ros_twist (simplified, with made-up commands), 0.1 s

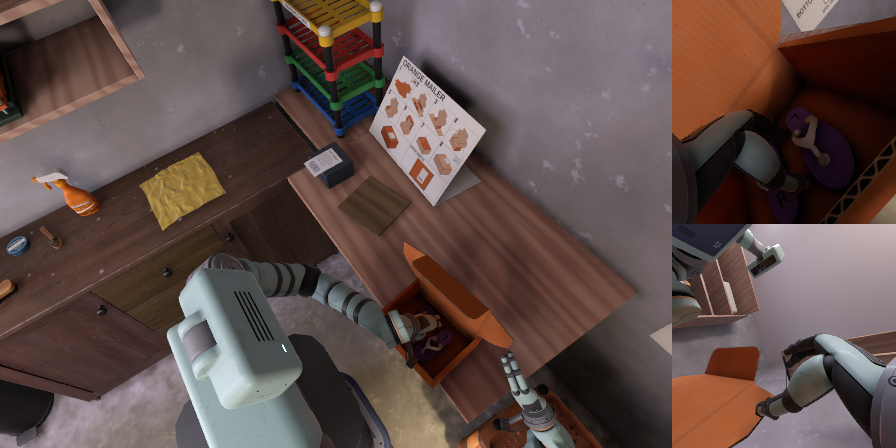R 490 -199 1021, 32 94 13, -35 -1 94, 68, tips 12 1 105, 18 89 104, 4 75 105. L 427 -20 834, 0 0 -100, -100 1 0, 58, tips 13 -4 104, 18 -75 105, 3 -74 105. Base. Camera 157 -247 1941, 20 51 -84, 84 -53 -12

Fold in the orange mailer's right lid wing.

right_twist: {linear: {x: 0.095, y: -0.031, z: -0.086}, angular: {x: -0.43, y: 0.79, z: -0.68}}
right_gripper: {position: 0.063}
right_thumb: {thumb_x: 0.000, thumb_y: 0.017, thumb_z: 0.000}
right_index: {index_x: 0.000, index_y: 0.000, index_z: 0.000}
right_middle: {middle_x: 0.000, middle_y: -0.014, middle_z: 0.000}
left_twist: {linear: {x: 0.000, y: 0.000, z: 0.000}, angular: {x: 0.00, y: 0.00, z: 0.00}}
left_gripper: {position: 0.061}
left_thumb: {thumb_x: 0.000, thumb_y: 0.000, thumb_z: 0.000}
left_index: {index_x: 0.000, index_y: 0.000, index_z: 0.000}
left_middle: {middle_x: 0.008, middle_y: -0.011, middle_z: 0.004}
cmd_vel: {linear: {x: 0.000, y: 0.000}, angular: {z: 0.00}}
